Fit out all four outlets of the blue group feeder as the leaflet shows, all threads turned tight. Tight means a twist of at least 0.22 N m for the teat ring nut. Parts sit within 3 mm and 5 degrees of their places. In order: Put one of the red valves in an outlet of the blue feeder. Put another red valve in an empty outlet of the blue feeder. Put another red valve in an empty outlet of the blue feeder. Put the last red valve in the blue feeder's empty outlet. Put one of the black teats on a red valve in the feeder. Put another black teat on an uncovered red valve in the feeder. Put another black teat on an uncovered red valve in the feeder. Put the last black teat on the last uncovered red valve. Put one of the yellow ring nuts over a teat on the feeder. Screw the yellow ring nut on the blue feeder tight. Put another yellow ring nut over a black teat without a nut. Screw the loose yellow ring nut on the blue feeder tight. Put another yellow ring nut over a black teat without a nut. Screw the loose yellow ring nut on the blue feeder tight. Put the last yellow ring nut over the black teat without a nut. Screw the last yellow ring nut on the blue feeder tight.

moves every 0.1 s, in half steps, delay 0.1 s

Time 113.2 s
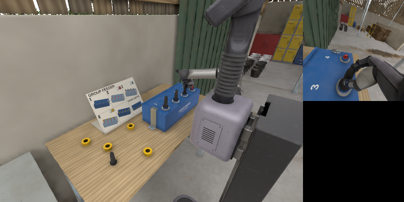C530 R567620514482586547595502533024t513519605i520555606m506555605r492534553e618573450

R450422454500464500500t500488500i500515500m500515500r500500502
R422440427500454500500t500492500r500500502
R402460410502452499500r500500502
R390478400502452499500
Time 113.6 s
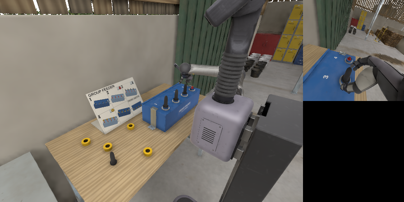C530 R558607505473586542586502552050t513508605i520570606m506570605r492534554e620573449

R387488397500454500500
R389494392500456500500
R390498391497458500500
R390502391497460500500
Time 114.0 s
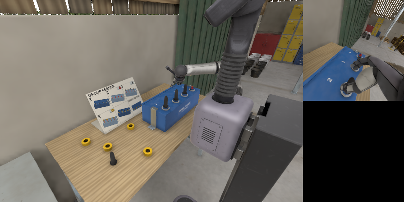C530 R538605487463586534568500573051t513507605i520570606m506571605r492534555e614564451

R390504391497460500500
R390508391500460500500e404442508
R392510390500460500500e396450505
R394512388500460500500e391458499
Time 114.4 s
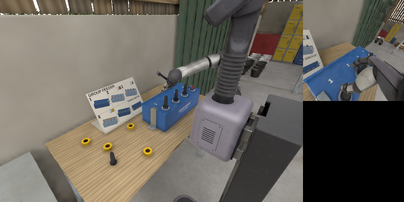C530 R518606467456587524548500588051t513507605i520570606m506571605r492534555e599552453

R394514388498460501500
R395518387498462501500
R397520386498462501500
R398524387500460500500
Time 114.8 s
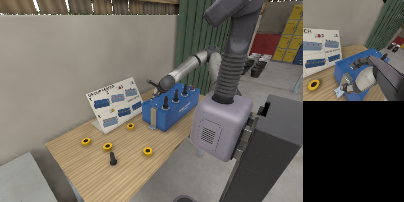C530 R499609447452587512526501597051t513507605i520570606m506571605r492534555e578544452

R399528386500460500500e383502471
R402532386500460500500
R402536386498460501500
R405542386500460500500
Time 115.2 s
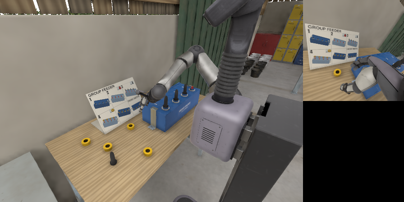C530 R481614427450587501502500600051t513507605i520570606m506571605r492534555e556543446

R406548388500460500500
R410556390500460500500
R414564394500458500500
R422574403501460502500
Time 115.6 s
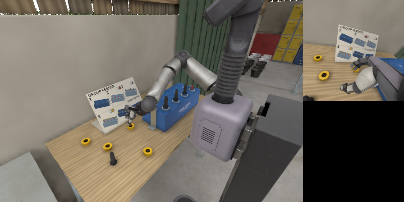C530 R464624407452587488477501597051t513507605i520570606m506571605r492534555e538548437

R431580414501462502500e434566457
R444584432500466503500
R457584447498470501500
R470580465500476500500
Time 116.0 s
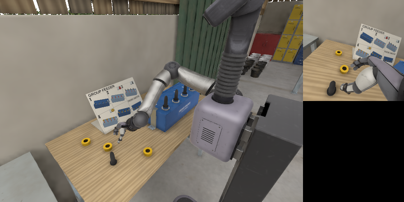C530 R452638391456587478456501590051t513507605i520570606m506571605r492534555e525559429

R482572479500482500500
R491558489501486502500
R496544495
R499526498500494500500
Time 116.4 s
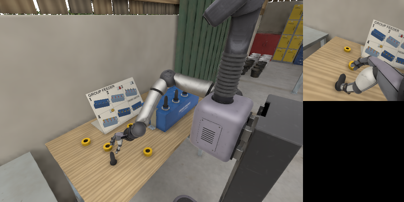C530 R449651387458587473446500584051t513507605i520570606m506571605r492534555e520569425

R500512500500498500500
hold
hold
hold
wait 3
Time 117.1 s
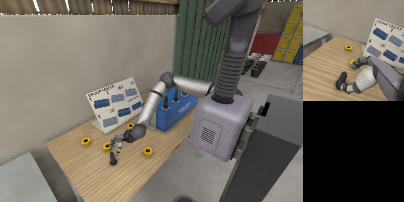C530 R449653387459587472445500583051t513507605i520570606m506571605r492534555e520571425

hold
hold
R503498500
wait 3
R493514498t500504500i500496500m500496500
R486528499t500505500i500495500m500495500
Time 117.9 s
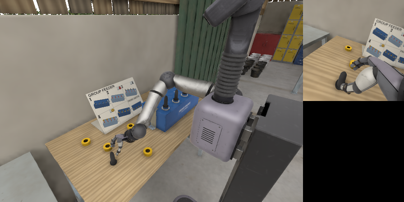C530 R449653388459587472445500583051t513507605i520570606m506571605r492534555e520571425

R483538499t500505500m500495500
R483540499t500505500i500495500m500495500
R485536495i500494500m500495500
R488532495t500504500i500494500m500495500
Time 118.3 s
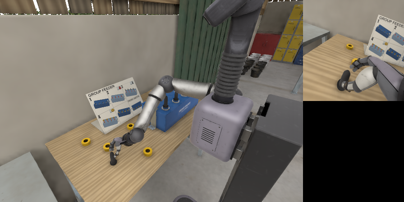C530 R446660387459587472445500583038t513513605i520564606m506564605r492534555e518575423

R493526495t500504500i500494500m500495500
R497520497t500505500i500494500m500495500
R502512499t499505500i500494500m500495500
Rt499505500i500494500m500495500
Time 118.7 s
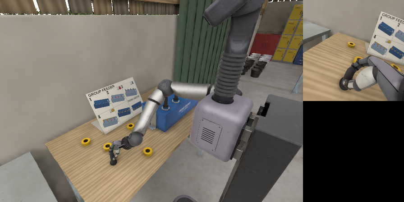C530 R445664387459587472445500583026t513518605i520556606m506558605r492534555e517580421

Rt500506500i500494500m500495500
Rt500501500i500498500m500495500
Rm500495500
Rt500506499i499495499m500499500
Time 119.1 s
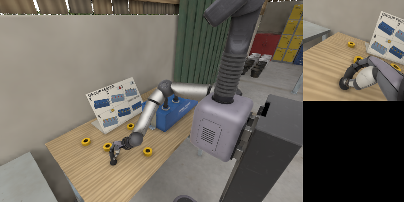C530 R445665387459587472445500583020t512520605i521553606m506553606r492534555e517580421

Rr500500499
R499494498t500506499m499500499r500500498
R500466500500502500500
R501432502500504500500
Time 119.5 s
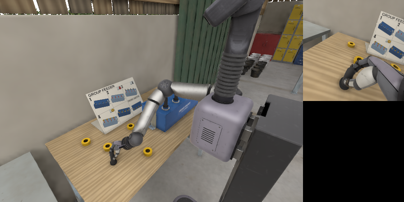C530 R445664387459587472445500583019t512521605i520552606m505553606r492534554e517580421

R509392508500510500500e517426523
R517366514500514500500e526410528
R529354525500520500500e539400533
R540354537500522500500e548402535
